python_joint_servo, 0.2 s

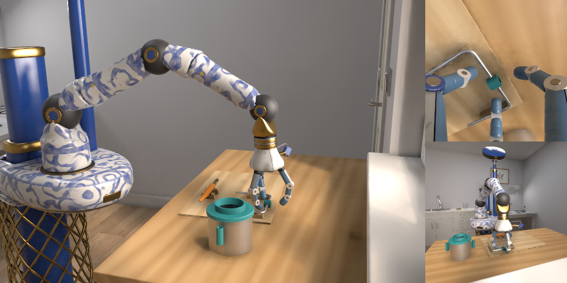R joints -35 56 -14 65 13 57 54, 602 282 33, 5 2 -100, 83 -55 3, 61, tips 0 -39 146, 33 19 146, -33 19 146. Torso joints 535. Base. Camera 1257 -633 496, -66 71 -26, 73 68 -2
arm.servo_j([-0.606, 0.982, -0.239, 1.131, 0.234, 0.994, 0.936])
arm.gripper.move(0.061)
arm.move_thumb(0.000, -0.039, 0.146)
arm.move_index(0.033, 0.019, 0.146)
arm.move_middle(-0.033, 0.019, 0.146)
torso.move(0.535)
base.move(0.000, 0.000, 0.000)

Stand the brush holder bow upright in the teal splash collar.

arm.servo_j([-0.606, 0.988, -0.237, 1.135, 0.235, 0.983, 0.936])
arm.gripper.move(0.052)
arm.move_thumb(0.000, -0.033, 0.145)
arm.move_index(0.025, 0.014, 0.144)
arm.move_middle(-0.026, 0.015, 0.144)
